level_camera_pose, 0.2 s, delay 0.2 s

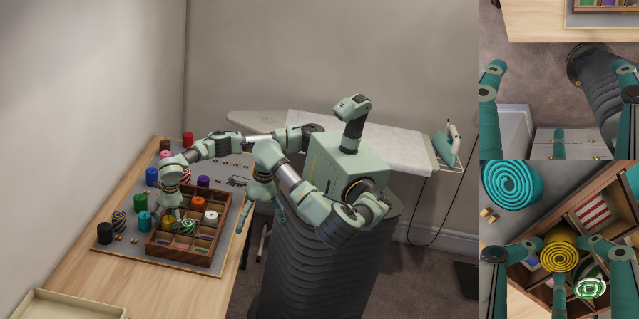R -151 1128 1281, -1 100 0, 98 1 20, 51, tips 0 -34 147, 31 17 147, -27 16 146. L 143 888 1056, 0 100 0, -33 0 95, 142, tips 0 82 147, 71 -41 147, -71 -41 147. Base. Camera 2014, 6 54 84, 99 -10 0
R462782570499600500598501520051t500500500i500500500m500500500 L536722514500600500467500595142t500500500i500500500m500500500 B500500500

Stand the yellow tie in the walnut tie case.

R462777571499600500598501520062t500495500i503503500m494503500 L536722514500600499467501595142
